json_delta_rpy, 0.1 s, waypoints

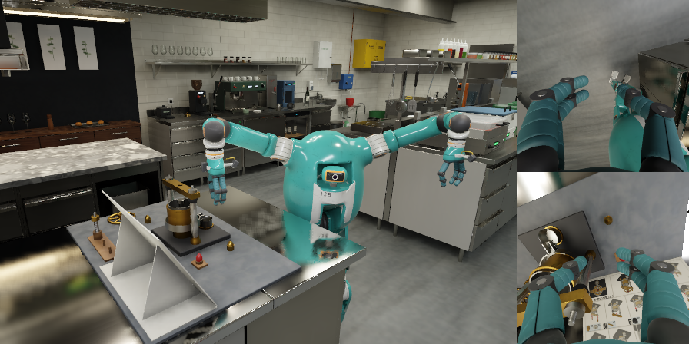R 424 -536 216, 0 0 -100, 95 32 0, 43, tips 0 -32 146, 12 27 147, -12 28 147. L 364 385 217, -1 0 -100, 27 -96 0, 40, tips 0 29 145, 12 -28 146, -12 -28 146. Base. Camera 1547 -525 658, -95 12 -30, 12 99 0

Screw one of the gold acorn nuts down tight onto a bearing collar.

{"right": {"position": {"x": 2.4, "y": 12.6, "z": -18.5}, "rotation": {"roll": -0.1, "pitch": 0.0, "yaw": 21.1}, "grip": 0.28, "thumb": {"thumb_x": 0.0, "thumb_y": 6.4, "thumb_z": -1.2}, "index": {"index_x": 0.0, "index_y": -3.9, "index_z": -1.1}, "middle": {"middle_x": 0.0, "middle_y": -5.2, "middle_z": -1.1}}, "left": {"position": {"x": -0.2, "y": 0.2, "z": 0.5}, "rotation": {"roll": 0.4, "pitch": 0.0, "yaw": -0.4}, "thumb": {"thumb_x": 0.0, "thumb_y": 0.1, "thumb_z": 0.0}, "index": {"index_x": 0.0, "index_y": -0.1, "index_z": -0.1}, "middle": {"middle_x": 0.0, "middle_y": -0.1, "middle_z": -0.1}}, "base": {"forward": 0.1, "left": 0.0, "turn_left": 0.0}}
